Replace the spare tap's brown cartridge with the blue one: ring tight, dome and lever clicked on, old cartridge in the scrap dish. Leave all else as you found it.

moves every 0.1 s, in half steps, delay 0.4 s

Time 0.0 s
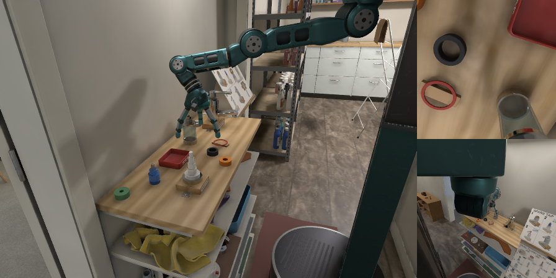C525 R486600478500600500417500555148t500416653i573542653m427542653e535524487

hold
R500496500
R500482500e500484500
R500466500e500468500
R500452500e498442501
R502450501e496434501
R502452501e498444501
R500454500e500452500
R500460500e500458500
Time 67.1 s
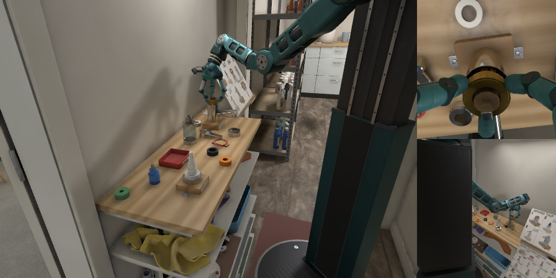C525 R501588539501600501578499562042t500471652i526515652m474515652e553539496

hold
hold
R502492499500524500500
R502484499500546500500
R502480499500556500500
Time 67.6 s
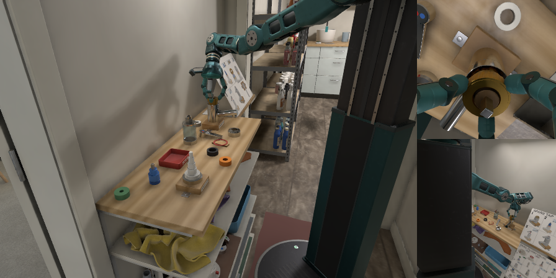C525 R501586539499600500524500597042t500471652i526515652m474515652e545521504

R500478500500556500500
R502476499500556500500
R502474499500558500500
R499474498500558500500
R504474499498556501500
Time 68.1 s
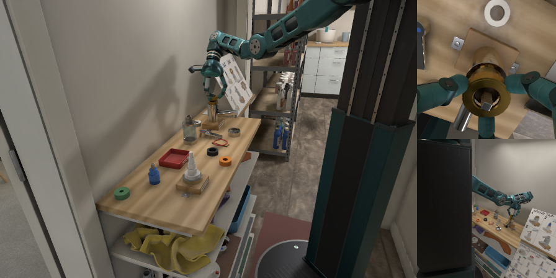C525 R501584539500600501549500587042t500471652i526515652m474515652e549529501

R525476499500546500500
R549480503500538500500
R575494508500536500500
R595508512500538500500
R600530515500540500500
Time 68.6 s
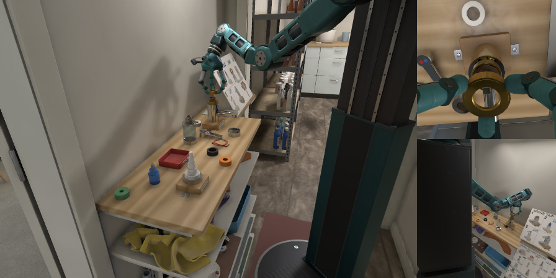C525 R501577539500600500586500551042t500471652i526515652m474515652e553538496

R592548517500540500500
R574568518499538498500
R557584519499534498500
R540598516499528498500
R527600513500522500500
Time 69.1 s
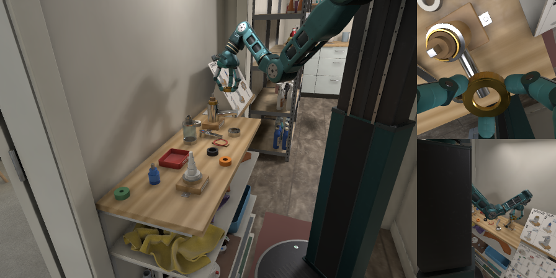C525 R521577541499600501599501517042t500471652i526515652m474515652e566550492

R515590508502516499500
R507578502502510499500
R500562500
R498548501
R498534501
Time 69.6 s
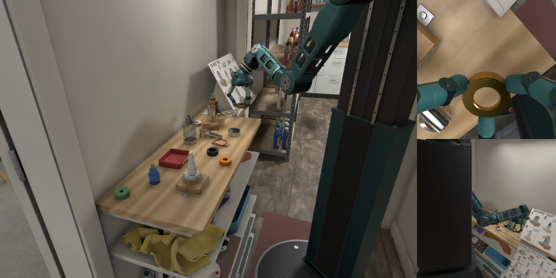C525 R535600546500600499599500488042t500471652i526515652m474515652e576558484

R499526498
R499514498
R500504500
hold
hold
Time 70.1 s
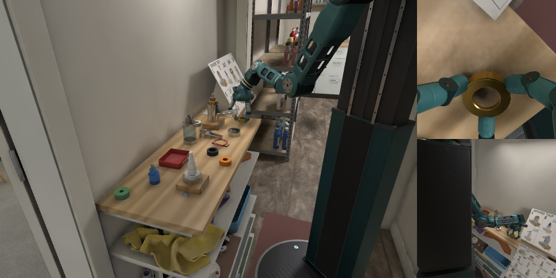C525 R536616546500600500599500484042t500471652i526515652m474515652e577560482

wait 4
Rt500510497i486493495m514492495
R501498502t500499500i499500500m501500500
R501498502500498500500i501500500m499500500
Rt500499500i501501500m499501500
R500498500500498500500t500499500i501501500m499501500
R500494500t500498500i502501500m498501500
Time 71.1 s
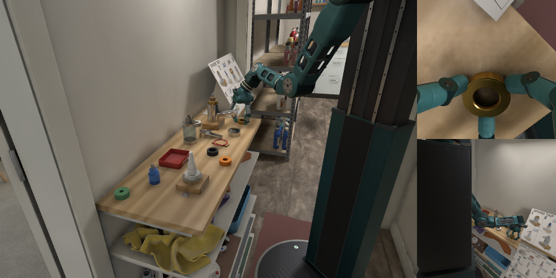C525 R536618546500600500599500484043t500470652i526515652m474515652e577560481

R500480500t500494500i505503500m495503500
R499462498t500495500i504502500m496502500
R499444498500498500500
R498430499500496500500
R493414498500496500500
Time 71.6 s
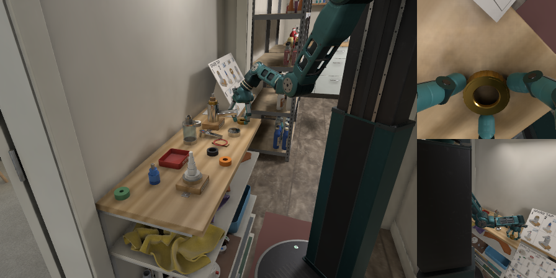C525 R536616546500600500599500485049t500467652i528516652m471517653e577559482

R488402493500494500500
R478396490498492501500
R469398486498490499500
R451408483499488498500
R434420481500484500500
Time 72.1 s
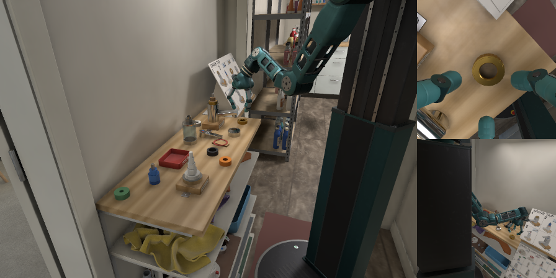C525 R535598546500600501599500488057t500463652i532518652m468519653e576558483

R417444480498482501500
R403470482498482499500
R401500487500482500500
R408524491500484500500
R438546495500488500500
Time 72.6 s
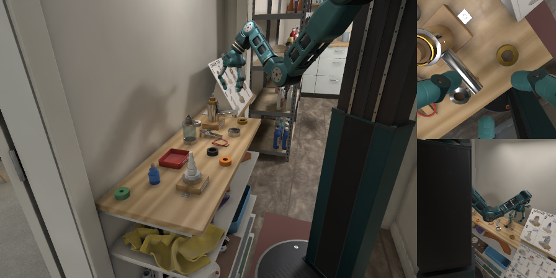C525 R523574542500600501600500499058t500463652i532518652m468519653e568552490

R470558498501492502500
R494556500
R500544500
R502524499
hold
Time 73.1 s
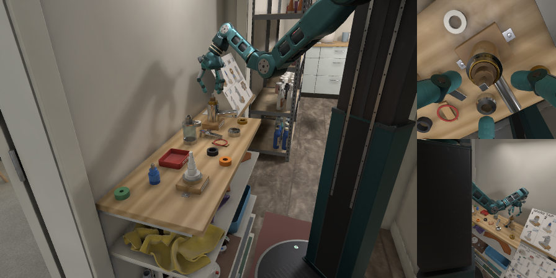C525 R501578539501600500599499513058t500463652i532518652m468519653e555544492

hold
hold
Rt500504500i496498500m505497500
hold
Rt500504500i496498500
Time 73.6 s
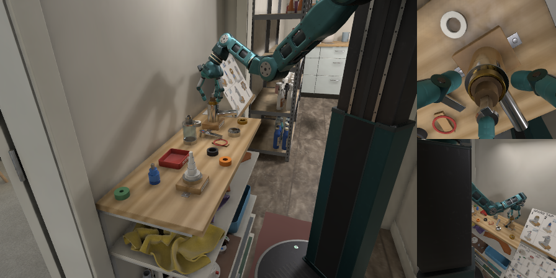C525 R501586539500600500599500514058t500463652i532518652m468519653e556546490

R500500500t500504500i496498500m505497500
Rt500504500i496498500m505497500
Rt500504500i496498500m505497500
Rt500504500i496498500m505497500
Rt500504500i496498500m505497500
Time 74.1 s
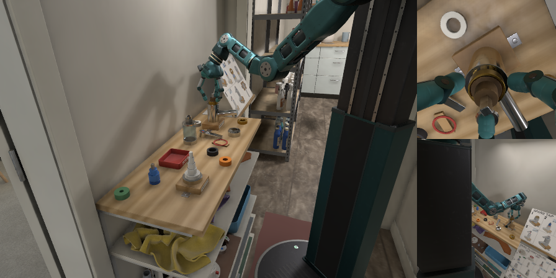C525 R501586539500600500599500514049t500466652i529517652m472516653e556546490

Rt500504500i496498500m505497500
Rt500504501i496498500m505497500
Rt500504501i496498500m505497500
Rt500504500i496498500m505497500
Rt500506500i496498500m503499500
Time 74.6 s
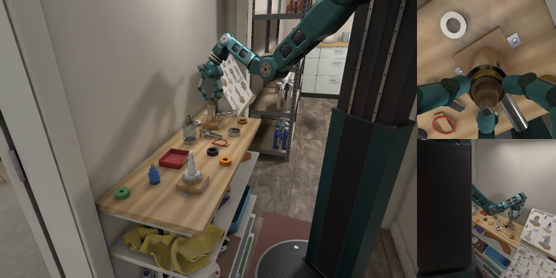C525 R501586539500600500599500514036t500472652i523514652m479512653e556546490

Rt500506500i496498500m500500499
Rt500505500i496498500m500500499
Rt500503498i497498498m506497497
Rt500508496i489494495m514492494
Rt500511494i485492492m518489491
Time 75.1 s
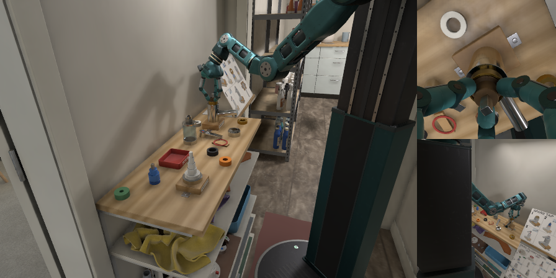C525 R501586539500600500599500514023t500480653i518510653m484509653e556546490

R500490500
R498474501t500511495m516491492
R499456498i486492492
R500442492
R503448466t500512494i484491491m517490490
R508468427t500511495i486492493m515491492
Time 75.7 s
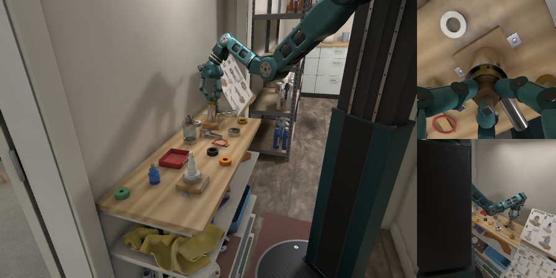C525 R501586539500600500599500514019t500482652i516509652m485508652e556546490

R509492400t500512494i484491491m517490490
R506504390t500514494i482490490m519489489
R499512388499502498500t500516492i480489488m521488487
R492518392
R484520394t500513494i483491491m518490490
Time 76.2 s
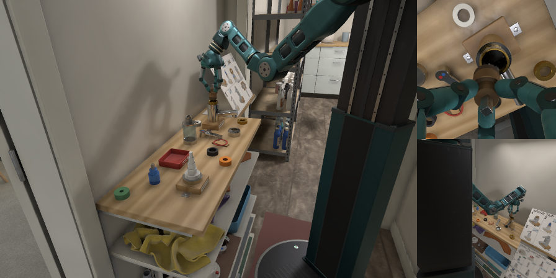C525 R502574532500600501599500514019t500482652i516509652m485508653e556548488

R475522397t500510496i486492493m515491492
R467524399498502501500t500510495
R459526401
R450526406t500511495
R444528412
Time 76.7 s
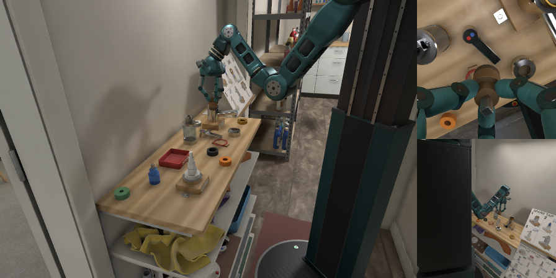C525 R501577505500600501599500513019t500482652i516509652m486508653e559559470

R437530418t500512495i485492492m516491491
R432532422t500513494i483491490m518490489
R427534427t500515493i481490489m520489488
R426536432501502502500i480489488m521488487
R433538440t500515492i480489488
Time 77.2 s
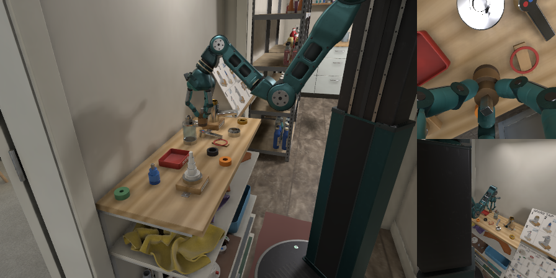C525 R490583479500600500599500512019t500482652i516509652m486508653e557562457

R445542453i480489488
R465532473
R485514490
hold
Rt500510496i486492493m515492492
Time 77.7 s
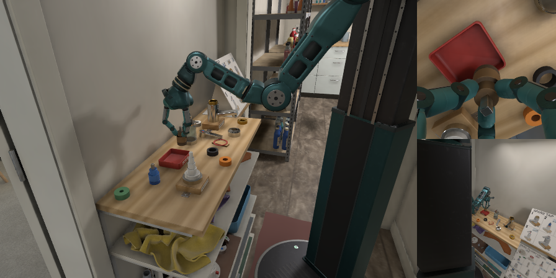C525 R470594458501600501599499511019t500482652i516509652m486508653e549559449

hold
hold
R504516505t500511495
R505532509
R504538507
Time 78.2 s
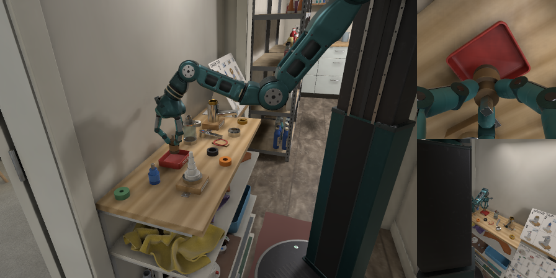C525 R465598454500600501599500511019t500482652i516509652m486508653e546557448

R501534502
R502530499
R502524499
R500512500
R500504500
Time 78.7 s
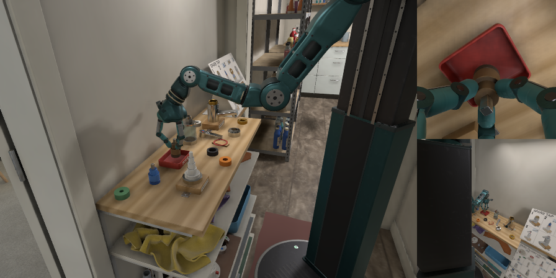C525 R466602455500600501599500511019t500482652i516509652m486508653e548558448

Rt500513494i484491491m517491491
Rt500511495i486492492m515492492
Rt500509496i488494494m512493494
Rt500503499i496498498m504498498
Rt500499500i501500500m499500500
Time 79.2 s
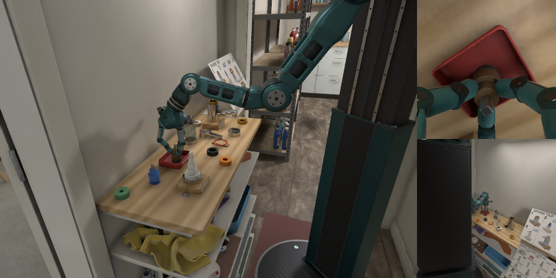C525 R466608456500600501599500511019t500482652i516509652m486508653e549559448

R500502500499498498500t500499500m499501500
Rt500498500i501501500m499501500
R500500500500498500500t500498500i502501500m498501500
R500494500t500494500i505503500m494504500
R500478500t500492500i507504500m491505500
R499462498500498500500t500494500i505503500m493504500
R500452492500486500500
R498450480502472499500
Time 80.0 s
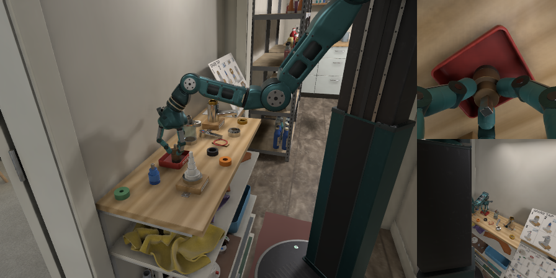C525 R466608456500600500599500512023t500479652i518510652m484509653e549559448

R492460457502454499500
R485472434502438501500
R479486421504432501500
R471492419504430501500
R459496422502430501500
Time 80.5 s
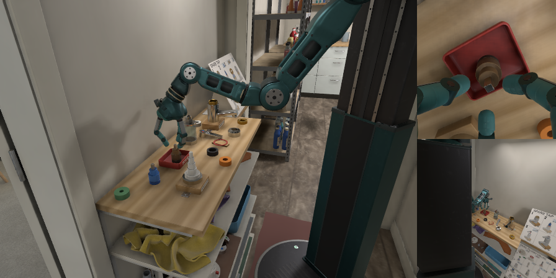C525 R466599454500600501597500523039t500472652i524514652m476514653e547558448

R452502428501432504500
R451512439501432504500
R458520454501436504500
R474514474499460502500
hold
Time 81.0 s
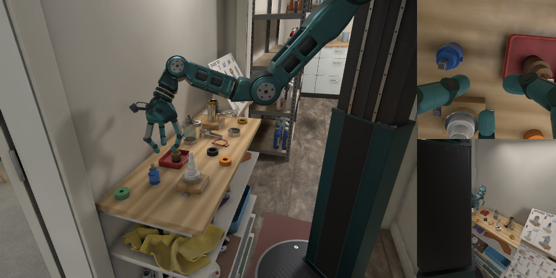C525 R459595434497600504566499575040t500472652i524514652m475514653e537551443

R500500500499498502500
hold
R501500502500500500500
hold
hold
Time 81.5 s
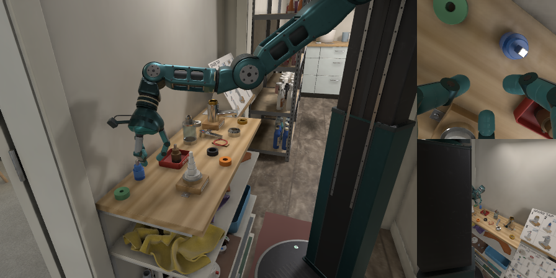C525 R450598424494600503529499596040t500472652i524514652m475514653e525539440

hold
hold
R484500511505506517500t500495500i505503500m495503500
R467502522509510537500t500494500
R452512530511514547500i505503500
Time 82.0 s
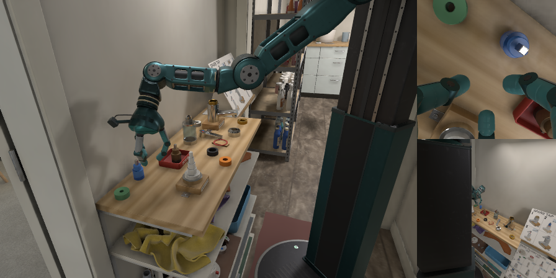C525 R450598424493600503529499596040t500472652i524514652m475514653e525539440

R447524534514514548500
R463542523510510537500
R484556511505506519500
R497556503502502508500
R500548500
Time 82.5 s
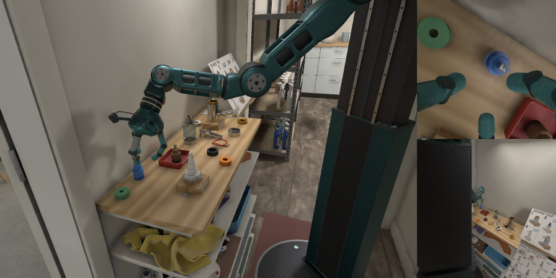C525 R443599428473596509535501594050t500467653i529516652m471517653e531546441

R500538500
R500528500
R500516500
hold
hold
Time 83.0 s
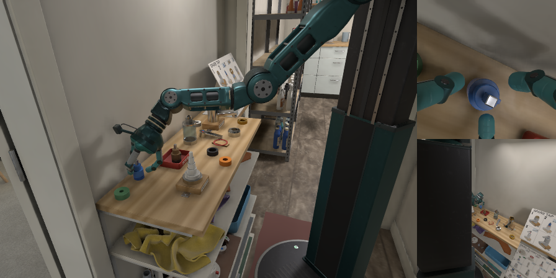C525 R438611432457589515539503592052t500466653i530517652m471517653e535549440

Rt500503500i498499500m502499500
Rt500505500i496498500m504498500
Rt500505500
Rt500505500i496498500m504498500
Rt500505500i496498500m504498500
Rt500505500i496498500m504498500
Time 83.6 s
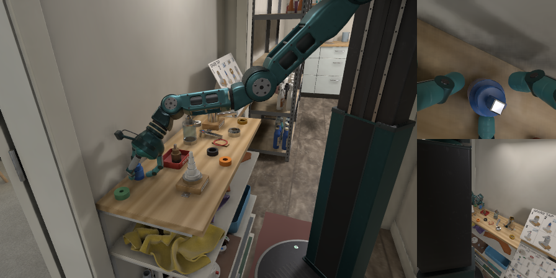C525 R438615432457589515539503592050t500466653i530517652m472516652e534548440

Rt500505500i496498500m504498500
Rt500501500i496498500m501500500
Rt500501500i499500500
Rt500505498i495497498m506496498
Rt500510496i490494495m512493495
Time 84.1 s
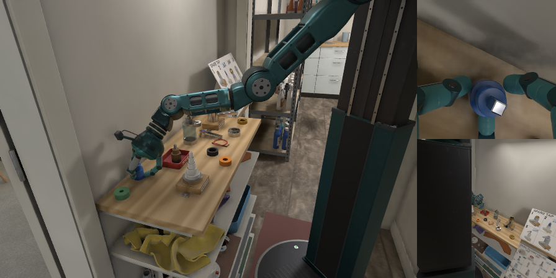C525 R438615432457589515539503592038t500474653i525514652m477513652e534548440

Rt500509496m511494495
Ri491495496
R504496499t500508497
R510492497
R519490495
R529492494
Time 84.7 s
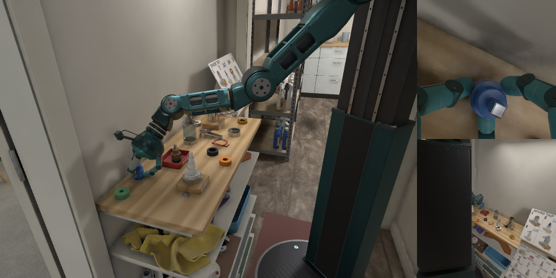C525 R438615432457589515539503592032t500476652i521512652m479512652e534548440

R537492491
R543496490
R545500489
R543504490
R539506491
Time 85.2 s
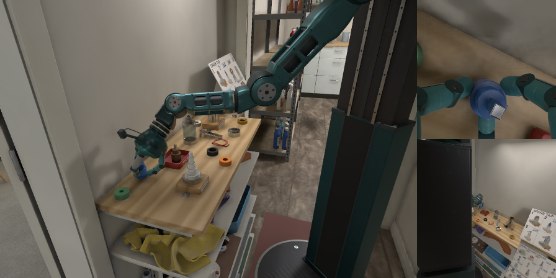C525 R442613431457589515539503592032t500476652i521512652m479512652e539552440

R533508493
R523510493
R512508497
R506506498
hold
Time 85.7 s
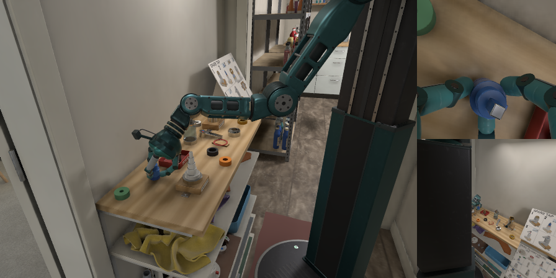C525 R453613428457589515539503592032t500476652i521512652m479512652e551560439

R500500500
hold
Rt500506498i494496498m507495497
Rt500502499i498499499m502498499
R500500500499500498500t500499500i501500500m499500500
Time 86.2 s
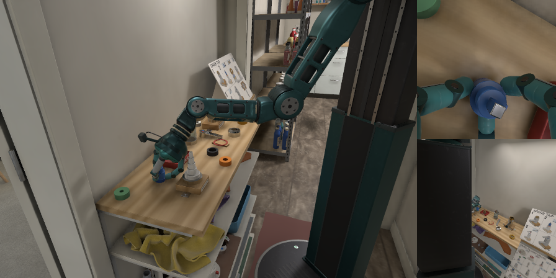C525 R456615427457589515539503592032t500476652i521512652m479512652e554562439

R500498500499498496500t500499500i501501500m499501500
R498496501498498492500t500498500i501501500m498501500
R496492501496498485500t500498500i502501500m498501500
R496490501493496477500t500495500i504502500m496502500
R494486502492494471500t500495500m496502500
R494484502491492467500
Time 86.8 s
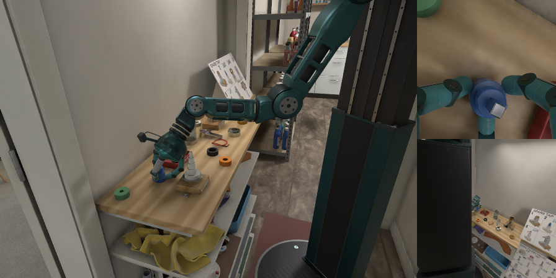C525 R456615427459590514539503592036t500474652i523513652m477513652e553562439

R492482502491492467500
R494484502491492467500
R494486502492494471500
R496488501491496477500
Ri501500500
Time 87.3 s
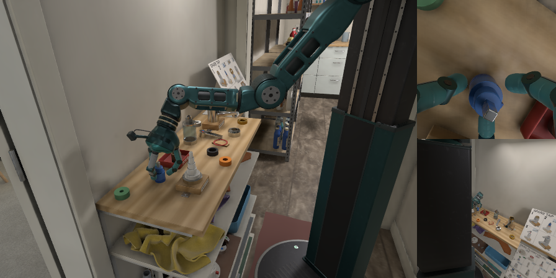C525 R456612427481598507534500594045t500469653i527515652m473515652e541554441

R500496500499498496500
hold
hold
hold
R500502500
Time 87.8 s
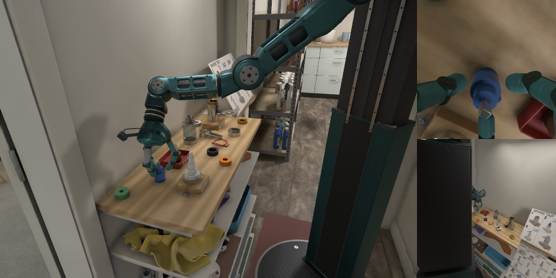C525 R455609427500600500530500595046t500468652i527516652m473516652e526540443

hold
R500502500
hold
hold
R502498499t500503500i498499500m502499500
R502496499t500505500i496498500m504498500
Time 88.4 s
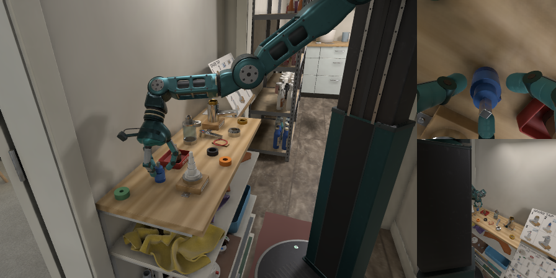C525 R455609427500600500530500595046t500468652i528516652m473516652e526539443

R502498499t500505500
Rt500504500i496498500m504498500
Rt500501500i499500500m501499500
Rt500504498i495497498m505497498
Rt500501500i499499500m501499500
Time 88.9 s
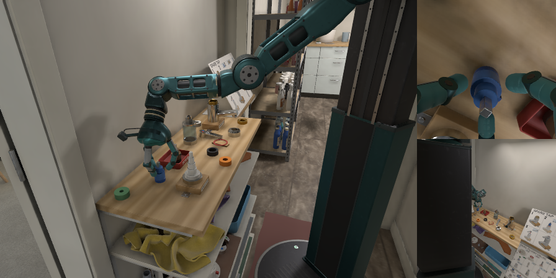C525 R456609427500600500530500595043t500471652i526515652m474515652e526540443

Rt500503499i497498499m503498499
R500498500t500505499i493496498m507496498
Rt500510496i488493494m513493494
Rt500498501i502501501m498501501
Rt500495502i505503503
Rt500494502i506504503m493504503
Rt500497501i503502502
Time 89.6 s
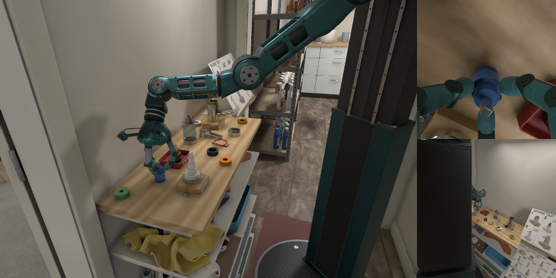C525 R456609427500600500530500595029t500477651i520512651m481511651e526540443

Rt500504500i496498500m503498500
hold
Rt500505500i495497500m505497500
Rt500505500i496497500m504498500
Rt500505500i496498500m504498500
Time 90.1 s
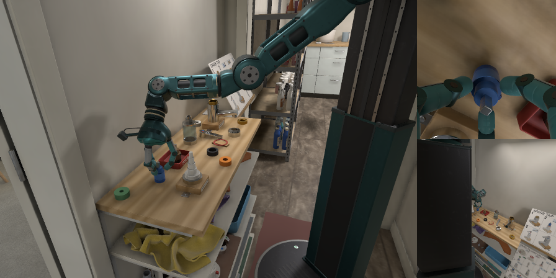C525 R456609427500600500530500595034t500475652i522513652m478513653e526540443

Rt500500499i499500500m504497500
Rt500504498i495497497m505497498
R500500500t500510495i486492493m512493493
Rt500516492i480488488m518490488
Rt500513494i484491491m514492491
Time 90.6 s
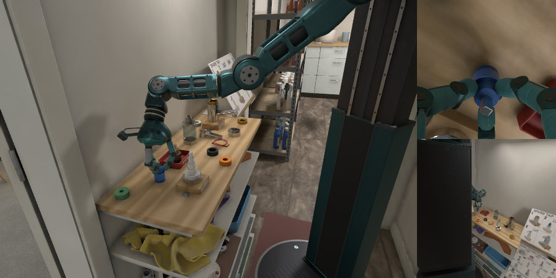C525 R456609427500600500530500595022t500481653i517510653m483510653e526540443

R500488500
R500468500t500512495m513492493
R505446505500506500500
R511430516500516500500
R526424534500526500500t500514494i483490490m516491491
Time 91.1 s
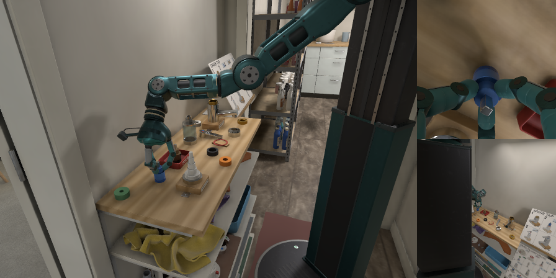C525 R456609427500600500530500595019t500482652i516509652m485509652e526540443

R541428555500532500500t500515493i481488489m518490490
R552438574499536498500t500517492i479487487m520489488
R557448584499536498500i479487487
R557458590501536498500i479487487
R556464592501536498500i479487487
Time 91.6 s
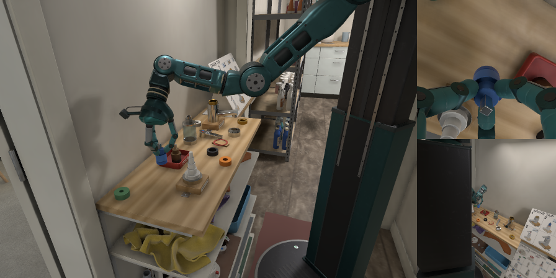C525 R458594431499600500540500592019t500482652i516509652m485509652e531545444

R554470595499534498500
R553474597499534498500
R551476600501534498500
R548478601502534499500
R544482602502534499500
